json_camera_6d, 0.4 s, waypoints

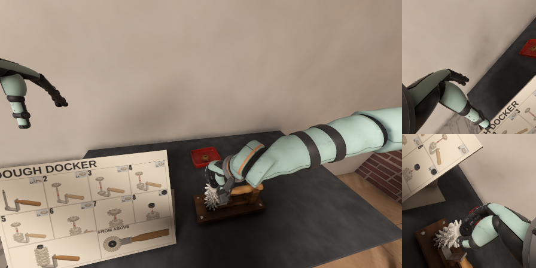R 43 158 428, -2 82 57, -52 -49 70, 30, tips 12 18 104, 20 61 105, 6 61 105. L -331 -48 285, -2 82 58, 14 57 -81, 81, tips 13 10 103, 18 -89 104, 3 -90 105. Base. Camera 531, 3 -82 -58
{"right": {"position": [0.043, 0.158, 0.428], "rotation": [-0.853, 0.283, -0.438, -0.521, -0.492, 0.697], "gripper": 0.030, "thumb": [0.012, 0.018, 0.104], "index": [0.020, 0.061, 0.105], "middle": [0.006, 0.061, 0.105]}, "left": {"position": [-0.331, -0.048, 0.285], "rotation": [0.989, -0.063, 0.131, 0.143, 0.573, -0.807], "gripper": 0.081, "thumb": [0.013, 0.010, 0.103], "index": [0.018, -0.089, 0.104], "middle": [0.003, -0.090, 0.105]}, "base": [0.000, 0.000, 0.000]}

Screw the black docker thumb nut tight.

{"right": {"position": [0.043, 0.157, 0.429], "rotation": [-0.227, 0.555, -0.800, -0.974, -0.145, 0.176], "gripper": 0.031, "thumb": [0.012, 0.018, 0.104], "index": [0.020, 0.061, 0.105], "middle": [0.006, 0.061, 0.105]}, "left": {"position": [-0.332, -0.048, 0.285], "rotation": [0.989, -0.061, 0.131, 0.142, 0.573, -0.807], "gripper": 0.081, "thumb": [0.013, 0.010, 0.103], "index": [0.018, -0.089, 0.104], "middle": [0.003, -0.090, 0.105]}, "base": [0.000, 0.000, 0.000]}
